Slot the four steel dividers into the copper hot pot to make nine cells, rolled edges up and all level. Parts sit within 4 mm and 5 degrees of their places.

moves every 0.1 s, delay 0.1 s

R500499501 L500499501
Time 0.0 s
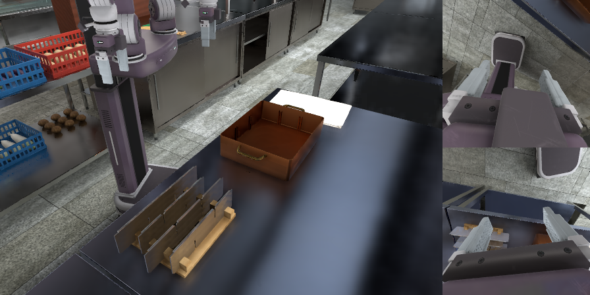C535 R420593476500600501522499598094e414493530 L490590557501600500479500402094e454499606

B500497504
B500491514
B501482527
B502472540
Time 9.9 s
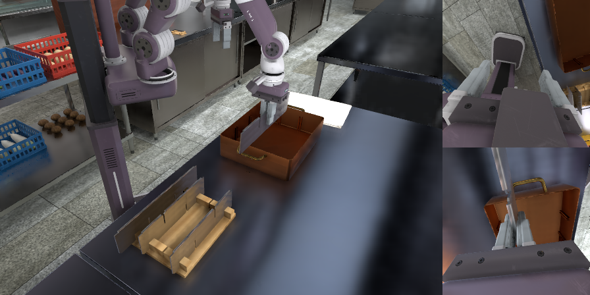C535 R540622459499600499417499556010e496513476 L502590552500600500538500407094e444499571

R533496541
R533496541
R532497541
R530496539
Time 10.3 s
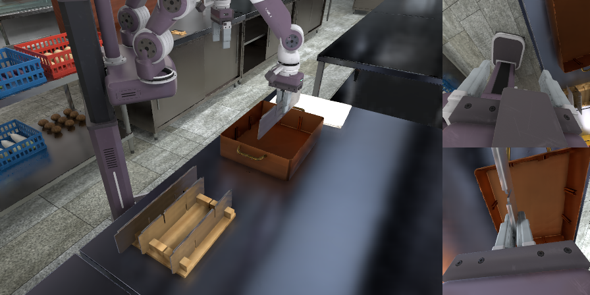C535 R555621476499600499417499556010e503518486 L502590552501600500538500407094e444499571

R527496536
R521497527
R513497518 L498499500
R506497510
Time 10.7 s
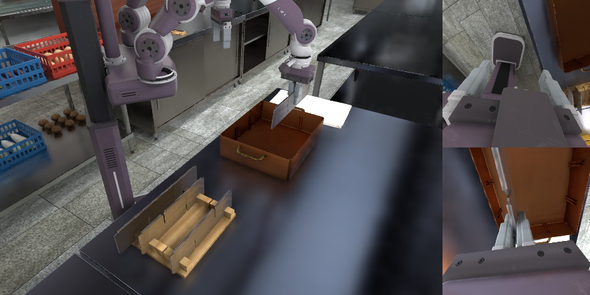C535 R564621488499600499417499556010e509522491 L502590552500600500538500407094e444499571

hold
hold
hold
hold
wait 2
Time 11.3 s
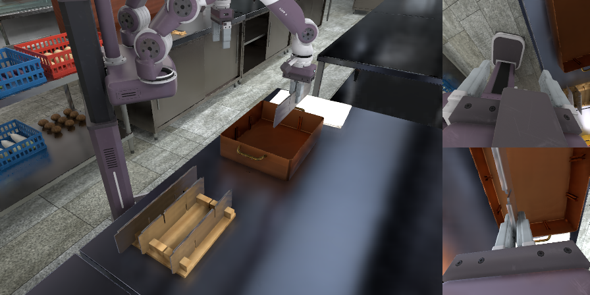C535 R565621489499600500417499556010e509522492 L502590551500600500538500407094e444499571

R498497500
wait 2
R498497501
hold
R496501500500500499500
R493507498501500498500
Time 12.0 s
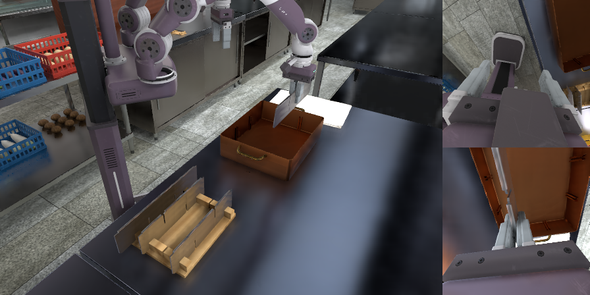C535 R565621489499600500417500556010e509522492 L502590551500600500538500407094e444499571

R491513497501500497500
R489516496501500497500
R489518497500500498500
R493521498500500499500
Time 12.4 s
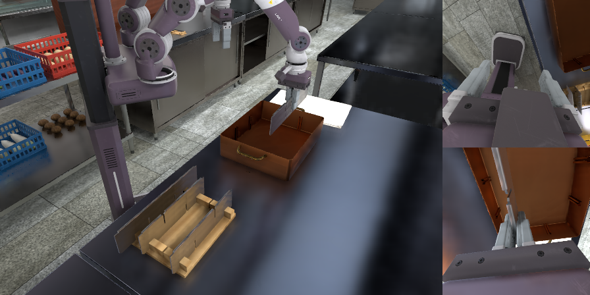C535 R561628487503600501417502556010e509523490 L502590551500600500538500407094e444499571

R496520500
R498516500
R499512501
R498509501
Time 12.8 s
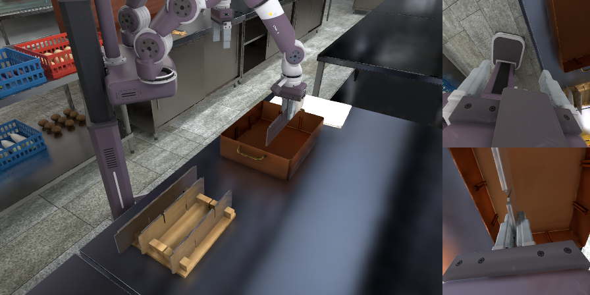C535 R560638487503600501417502556010e512528490 L502590551500600500538500407094e444499571

R498506500
R498503500
R498501500
R498500499
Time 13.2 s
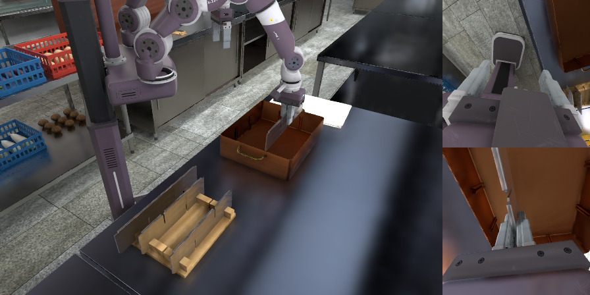C535 R560641487504600501417502556010e513530489 L502590551500600500538500407094e444499571

R498500499499500500500
R498500499498500501500
R498501499498500501500
R498502500498500501500
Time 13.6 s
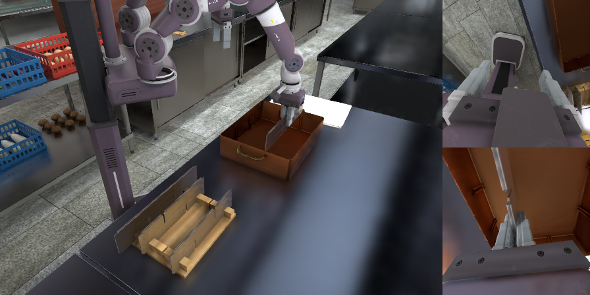C535 R560643486503600500417503556010e514531490 L502590552500600500538500407094e444499571

R497504500498500501500
R498506501498500501500
R498507501
R498509501
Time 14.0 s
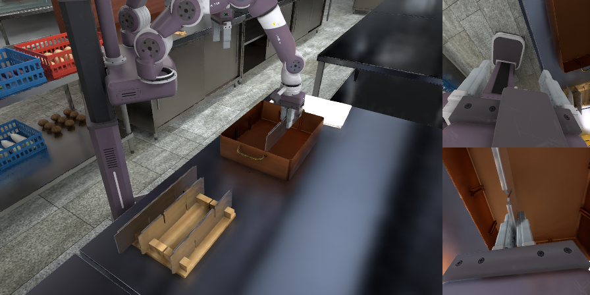C535 R560646487501600497417503556010e515534491 L502590551500600500538500407094e444499571

R498510501
R499511501
R498513501
R499512500
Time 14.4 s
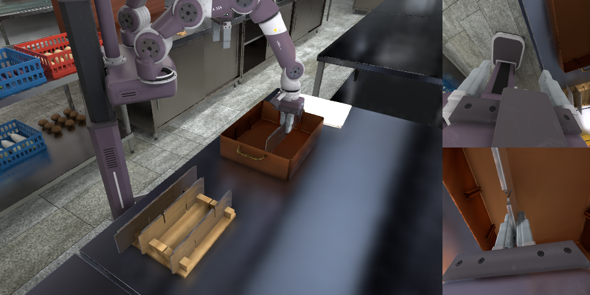C535 R560652487501600497417503556010e518539491 L502590551501600500538500407094e444499571

R498511500
R498512501
R498513501
R499511500
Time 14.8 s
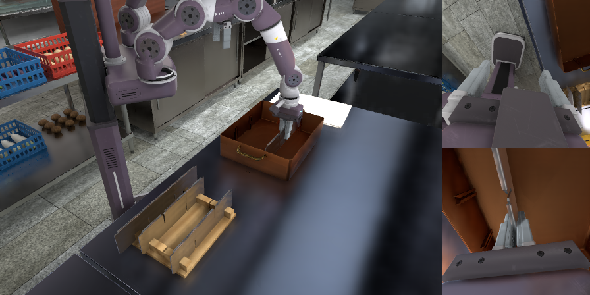C535 R560658487501600497417503556010e520544491 L502590551501600500538500407094e444499571

R499509500
R499506500
R498503500
R498502501
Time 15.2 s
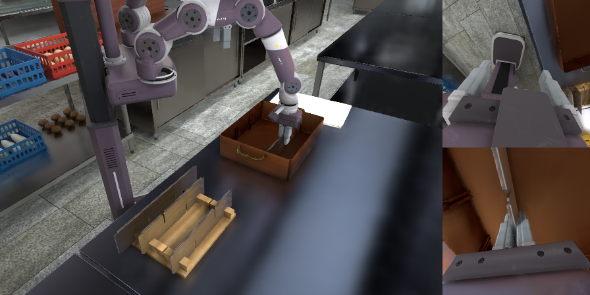C535 R560663487502600497417503556010e521547491 L502590551500600500538500407094e444499571

R498501501
hold
hold
R500498501500500500500
